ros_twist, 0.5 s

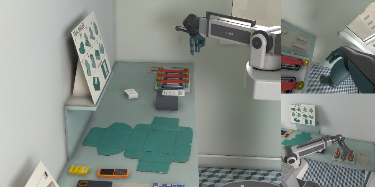R 421 -455 190, -1 0 -100, -33 -94 0, 50, tips 15 15 122, 24 80 123, 6 80 123, -8 31 78, -18 32 71. Base. Camera 250 2149 941, 17 -91 -37, -98 -19 0

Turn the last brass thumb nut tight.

finished: true
